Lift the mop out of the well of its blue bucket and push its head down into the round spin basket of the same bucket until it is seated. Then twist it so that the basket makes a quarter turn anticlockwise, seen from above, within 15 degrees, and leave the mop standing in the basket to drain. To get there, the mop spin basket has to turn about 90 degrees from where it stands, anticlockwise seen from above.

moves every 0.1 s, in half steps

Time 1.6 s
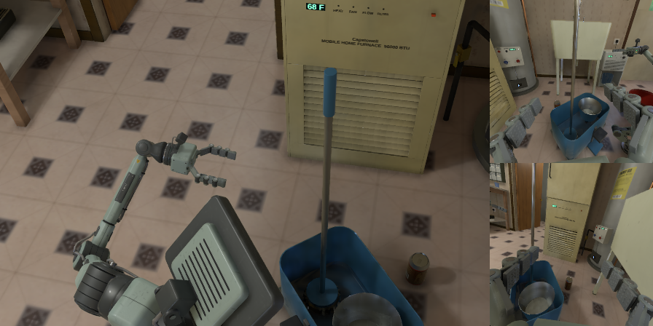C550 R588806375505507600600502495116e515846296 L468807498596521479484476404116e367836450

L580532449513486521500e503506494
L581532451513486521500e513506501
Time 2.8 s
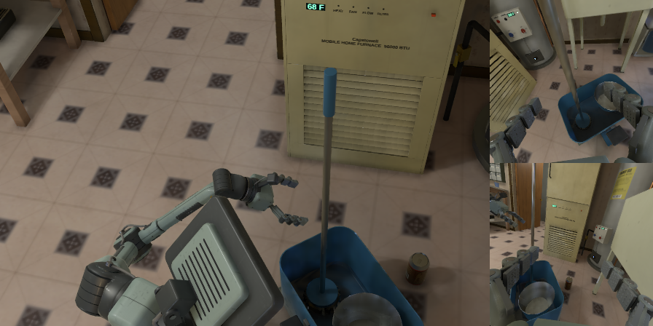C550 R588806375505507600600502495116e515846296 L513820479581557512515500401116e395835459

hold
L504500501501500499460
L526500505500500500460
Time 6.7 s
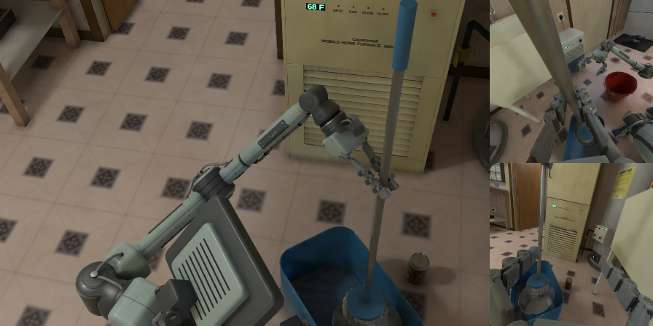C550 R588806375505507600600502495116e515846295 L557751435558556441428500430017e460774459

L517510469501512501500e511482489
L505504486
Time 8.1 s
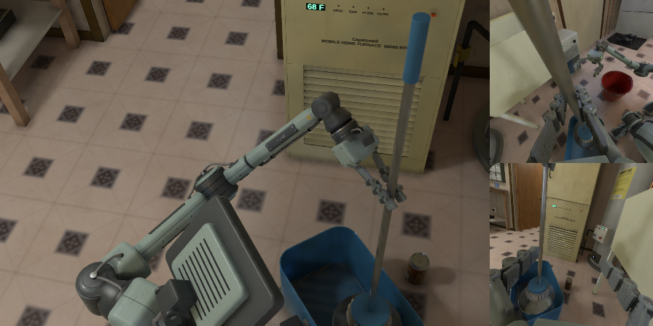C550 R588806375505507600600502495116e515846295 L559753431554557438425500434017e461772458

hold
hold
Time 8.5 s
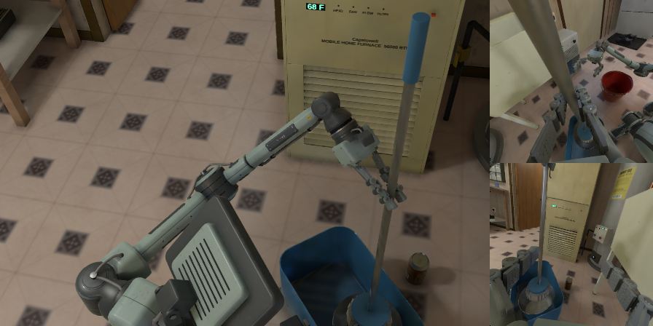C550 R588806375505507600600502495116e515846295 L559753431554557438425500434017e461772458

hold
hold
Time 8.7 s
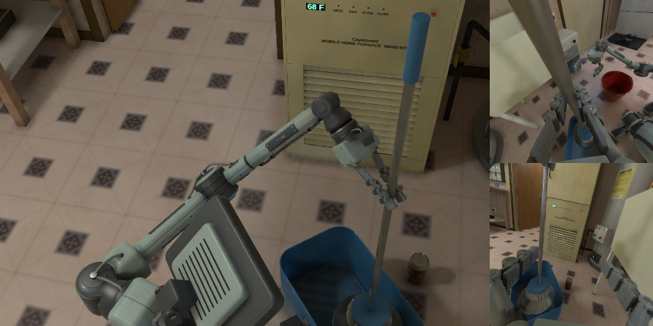C550 R588806375505507600600502495116e515846295 L559753431554557438425500434017e461772458

hold
hold
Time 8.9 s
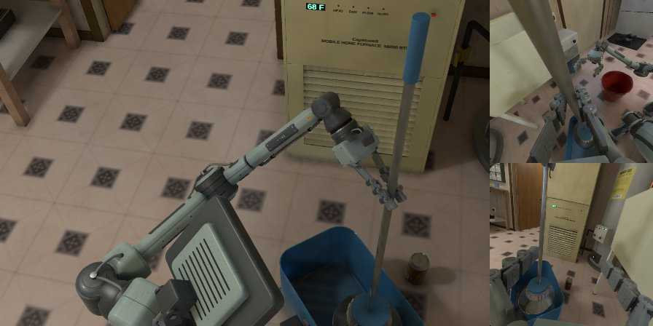C550 R588806375505507600600502495116e515846295 L559753431554557438425500434017e461772458

hold
hold
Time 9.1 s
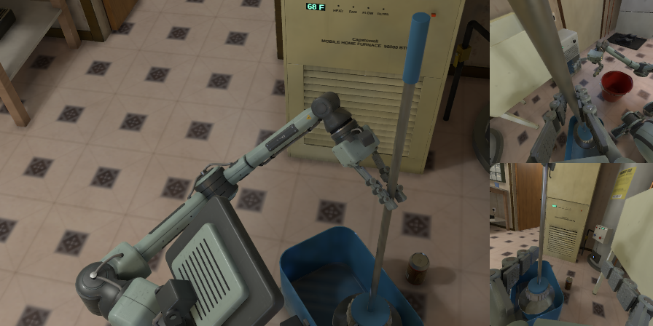C550 R588806375505507600600502495116e515846295 L559753431554557438425500434017e461772458

hold
hold
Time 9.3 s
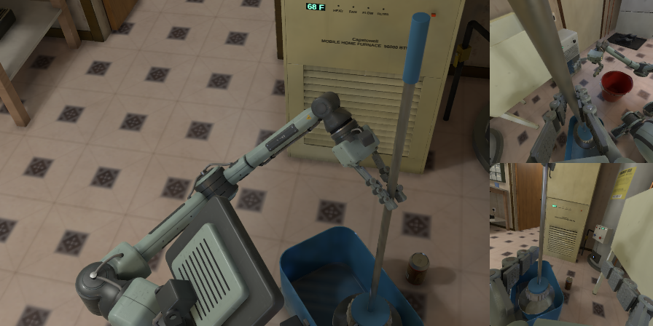C550 R588806375505507600600502495116e515846295 L559753431554557438425500434017e461772458

hold
hold
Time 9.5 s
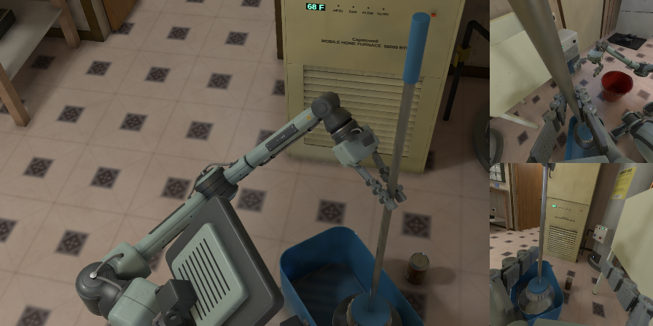C550 R588806375505507600600502495116e515846295 L559753431554557438425500434017e461772458

hold
hold
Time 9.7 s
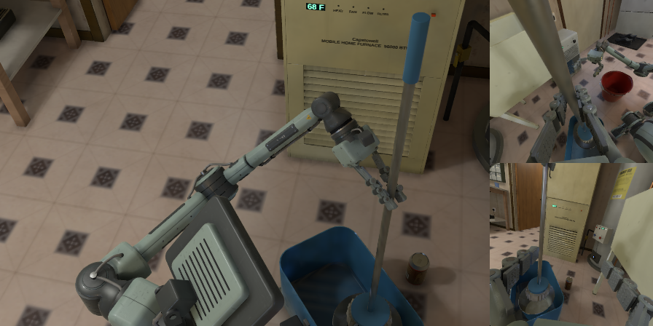C550 R588806375505507600600502495116e515846295 L559753431554557438425500434017e461772458

hold
hold
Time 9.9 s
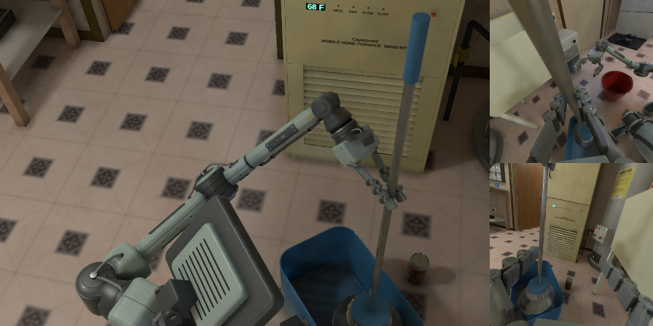C550 R588806375505507600600502495116e515846295 L559753431554557438425500434017e461772458

hold
hold
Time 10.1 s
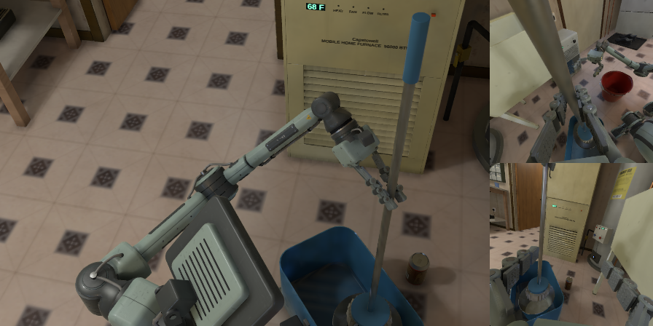C550 R588806375505507600600502495116e515846295 L559753431554557438425500434017e461772458

hold
hold
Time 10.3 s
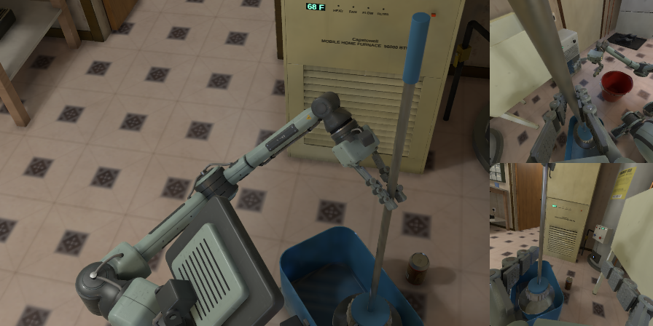C550 R588806375505507600600502495116e515846295 L559753431554557438425500434017e461772458

hold
L499518499
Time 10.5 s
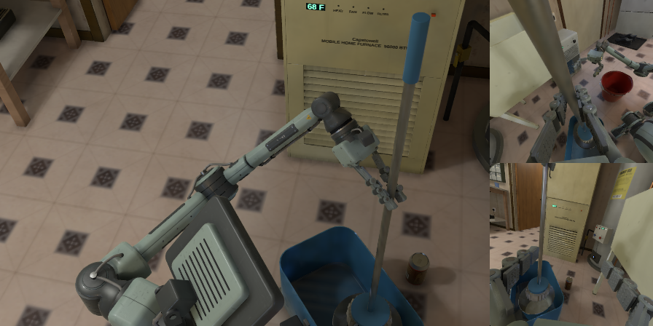C550 R588806375505507600600502495116e515846295 L559753431554557438425500434017e461772458

L499542499
L499566501
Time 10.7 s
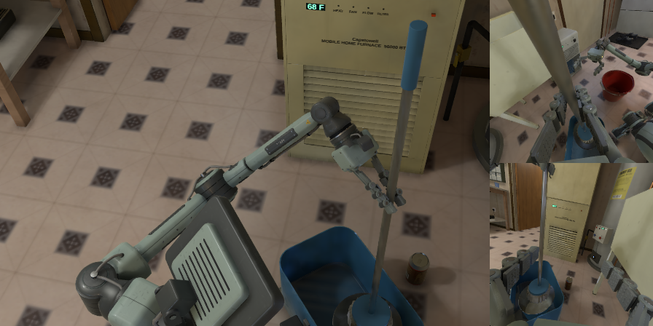C550 R588806375505507600600502495116e515846295 L560758430555556438425501434017e460777459

L497576497
L499580499500502503500
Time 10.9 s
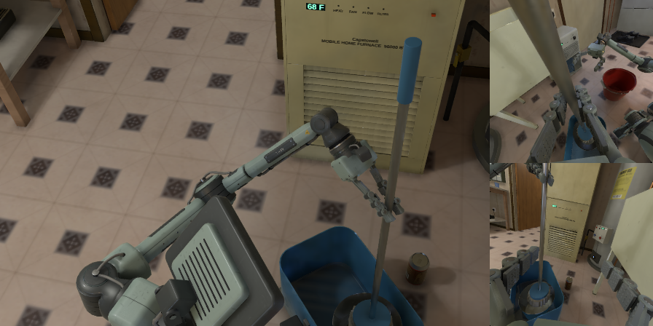C550 R588806375505507600600502495116e515846295 L559767430555556438425501434017e458784460

L497580500
L497572500e490552496
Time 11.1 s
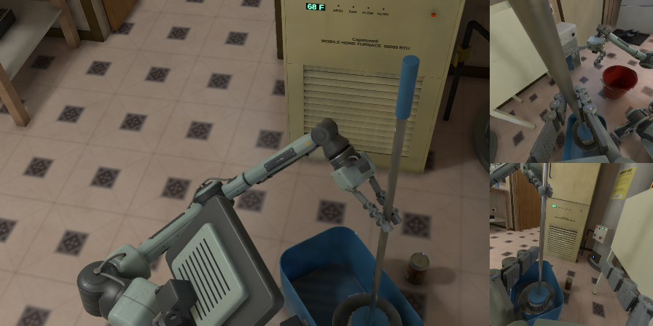C550 R588806375505507600600502495116e515846295 L559776430555556438425501434017e457791460

L499562501
L499546499
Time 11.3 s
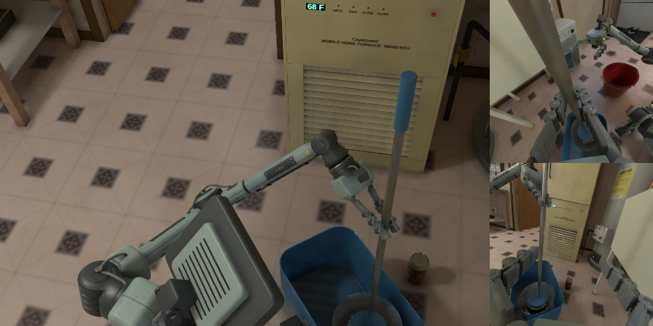C550 R588806375505507600600502495116e515846295 L559784430554557438425501434017e456796460

L499536501
L499524499
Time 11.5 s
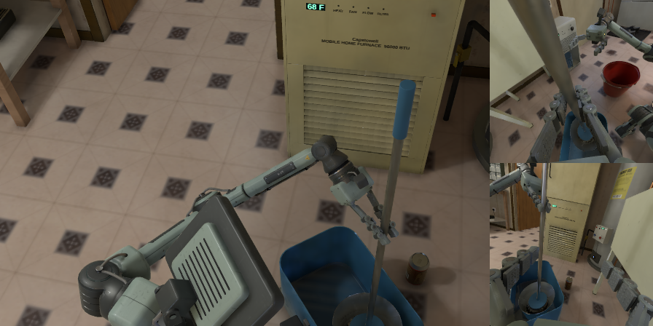C550 R588806375505507600600502495116e515846295 L559788430554556438425500434017e455799460

L499520499
L499516501
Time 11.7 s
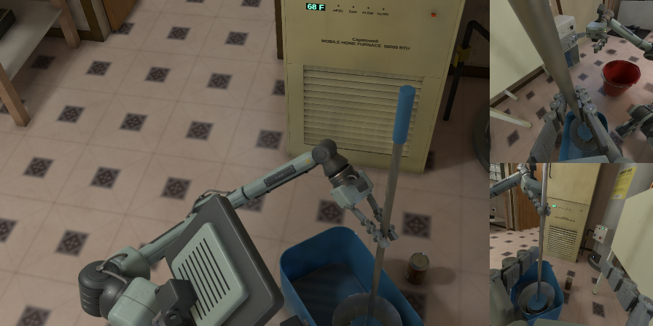C550 R588806375505507600600502495116e515846295 L559791430554556438424500434017e454801459

L497514503
L500516503
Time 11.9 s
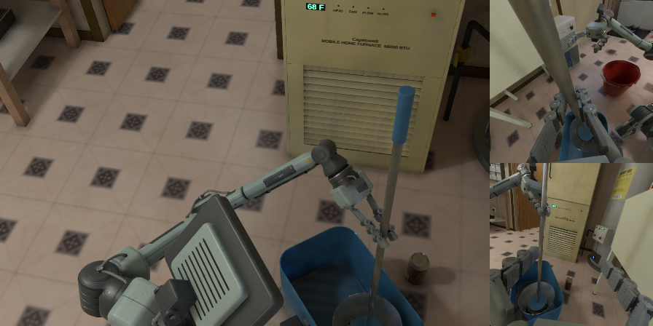C550 R588805375505507600600502495116e515846295 L559791430554556438424500435017e454801460

hold
hold
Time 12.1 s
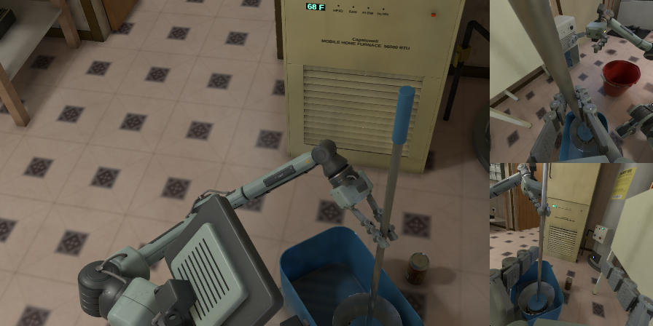C550 R588805375505507600600502495116e515846295 L559791430554556438424500435017e454801459

hold
L500516503501490501500
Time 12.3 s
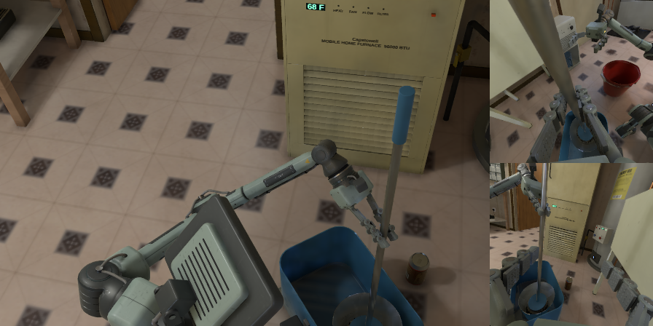C550 R588806374505507600600502495116e515846295 L559791430554556438424500435017e454801459

L500516503501480501500
L500514506501472501500
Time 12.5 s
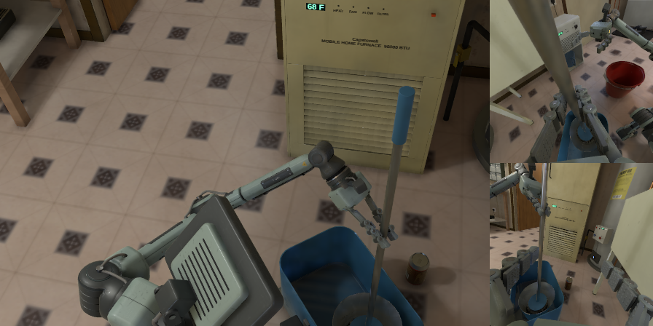C550 R588806375505507600600502495116e515846295 L559791430557556441428500431017e452802460

L503514506501466501500
L501514504501462501500
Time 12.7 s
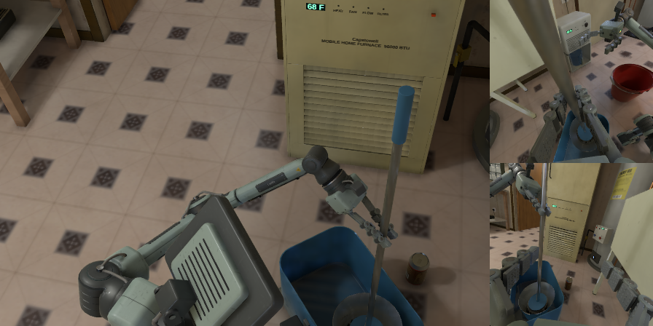C550 R588806375505507600600502495116e515846295 L560791430566556450439500421017e449804462

L501514504501462501500e480526503
L500514506501464501500
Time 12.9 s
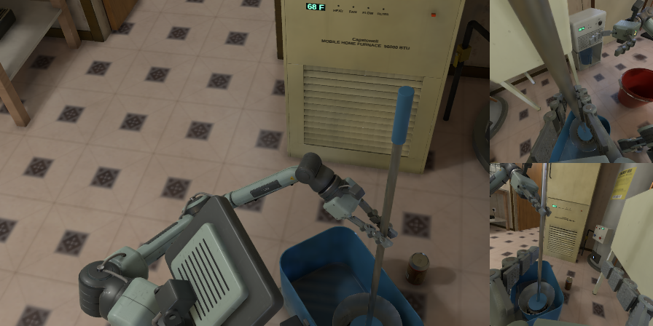C550 R588805375505507600600502495116e515846295 L560791431572556460451500413017e447807462

L501514504500464503500
L501514504500462503500
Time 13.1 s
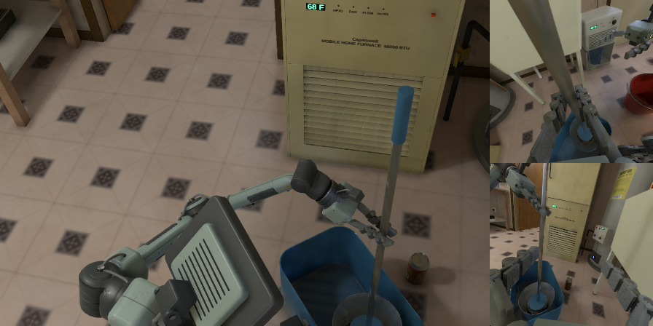C550 R588805375505507600600502495116e515846295 L560791431576556468461500408017e446808463

L500514506500462503500
L500514506500462503500
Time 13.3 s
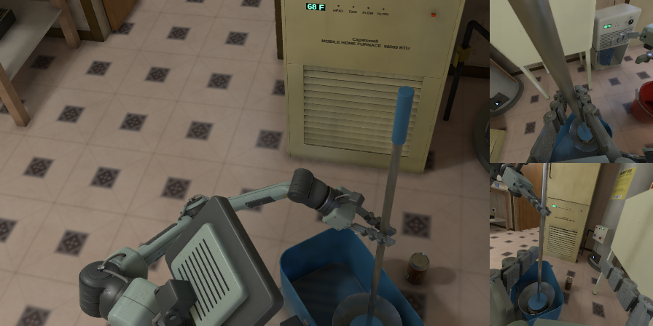C550 R588805375505507600600502495116e515846295 L560791431581556482478500403017e446808463

L500514506500462503500
L501514504500464503500
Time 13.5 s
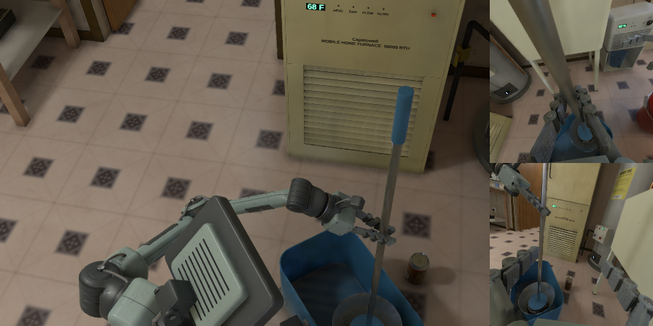C550 R588805375505507600600502495116e515846295 L560791432582556493492500400017e447808462

L500514506500464503500
L499514504500462503500
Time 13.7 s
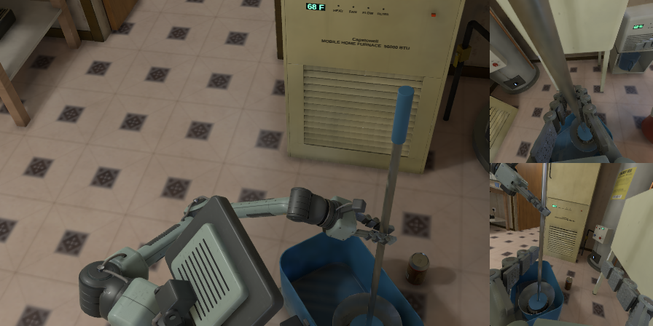C550 R588805375505507600600502495116e515846295 L560791432583556504505500400017e449807461

L499514504500462503500e522488488
L501514504500462503500e520466500
